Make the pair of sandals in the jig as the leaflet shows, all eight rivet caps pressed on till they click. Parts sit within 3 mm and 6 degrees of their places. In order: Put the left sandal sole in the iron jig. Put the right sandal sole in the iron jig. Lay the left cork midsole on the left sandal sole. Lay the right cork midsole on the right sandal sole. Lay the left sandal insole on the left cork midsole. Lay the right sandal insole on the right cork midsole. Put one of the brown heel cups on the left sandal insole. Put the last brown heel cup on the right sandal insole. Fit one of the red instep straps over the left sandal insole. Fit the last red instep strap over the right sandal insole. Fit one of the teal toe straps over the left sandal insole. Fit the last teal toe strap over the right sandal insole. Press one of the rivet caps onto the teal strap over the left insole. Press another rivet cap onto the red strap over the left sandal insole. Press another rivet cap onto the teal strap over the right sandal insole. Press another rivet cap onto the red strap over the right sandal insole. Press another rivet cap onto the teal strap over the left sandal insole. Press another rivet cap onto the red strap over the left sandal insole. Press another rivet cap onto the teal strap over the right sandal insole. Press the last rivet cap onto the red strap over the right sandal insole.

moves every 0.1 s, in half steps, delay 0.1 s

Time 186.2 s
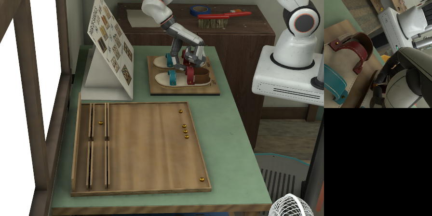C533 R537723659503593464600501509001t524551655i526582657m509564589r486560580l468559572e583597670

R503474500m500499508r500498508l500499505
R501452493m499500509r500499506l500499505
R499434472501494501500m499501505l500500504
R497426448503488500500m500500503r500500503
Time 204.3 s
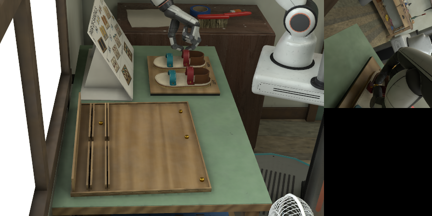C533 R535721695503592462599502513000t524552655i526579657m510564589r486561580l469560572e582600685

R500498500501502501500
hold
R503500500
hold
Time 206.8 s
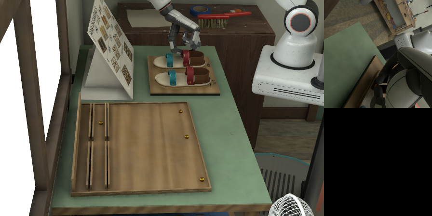C533 R535724695501594465599503512000t523552654i526579656m510564589r486561580l469560572e582601685

R503496500t501504498i501496498m500500501r500500499l500500501
R503494500t500499500i500501500m500501499r500500499l500501499
R503492500t500498500i500502500
Rt500497500i500503500
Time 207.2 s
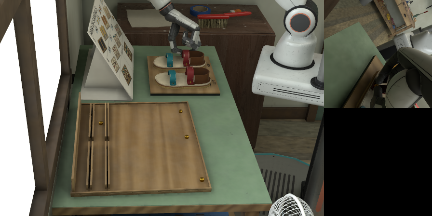C533 R535723695501593464599503512000t523551654i526580657m510564589r486560580l468560572e582600685

Rt500496500i499505500m500499505r500499502l501498503
R503492500t501498500m500498510r500499505
R501472499m499497511r500499505l501497507
R500448492500498500500i500501500m499499508r500498509l501499504
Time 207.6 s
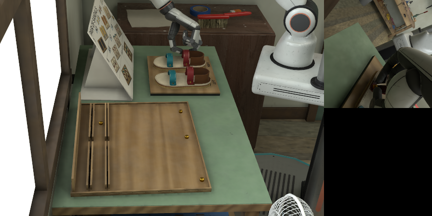C533 R535722695501593464599503512004t523548654i525585657m510562597r486559583l469558575e582600685

R499430466501490501500m500499504
R500424436501480501500m500500503r500499507l500500502
R499436408503466503500m500501503r500500503l500500502
R497458387503454506500r500500502l500500502
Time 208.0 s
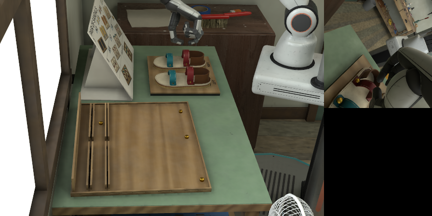C533 R535707686503594466597505523004t524548654i525586657m509561603r486557592l469557580e589594679

R497478376503442506500l500500502
R497488378502436507500l500500502
R497494378502434507500m500500501l501500502
R498498380502434507500
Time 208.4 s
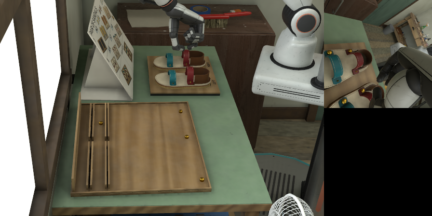C533 R534703656514595473573508568004t524548654i525586657m509562605r486557594l469556583e595590661

R497498378502434507500l501499501
R497498378500434506500l500499501
R498498377500434506500l500499501
R500500378499434507500
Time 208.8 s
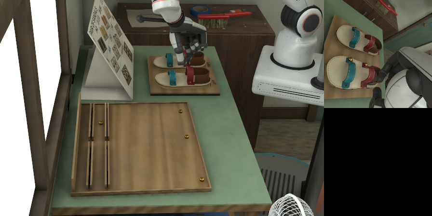C533 R534703630522596485531508595004t524548654i525586657m509561605r486557594l470555584e597591647

R500498378499434507500
R498498380500432506500
R498498380502434507500
R500500378502434507500
